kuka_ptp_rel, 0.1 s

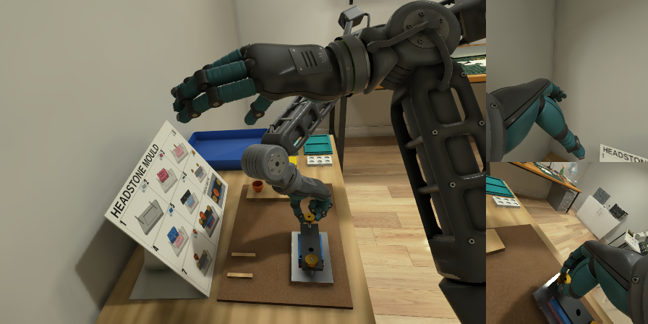R joints 67 28 -95 79 90 -104 -151, 444 -182 918, 0 0 -100, -91 -42 0, 20, tips 14 27 125, 24 62 125, 6 62 125, -10 43 56. L joints 37 5 -48 121 -41 -95 81, 558 30 1296, 81 -15 -57, -52 -64 -57, 96, tips 15 12 123, 21 -106 124, 4 -106 125, -13 -107 122. Torso joints 559. Camera 465 371 1435, 18 -83 -53, -98 -14 -13

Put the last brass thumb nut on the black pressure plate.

R: PTP_REL {A1 -0.13, A2 -0.11, A3 -0.03, A4 -0.17, A5 -0.10, A6 0.12, A7 -0.06}
R: GRIP(5.5)
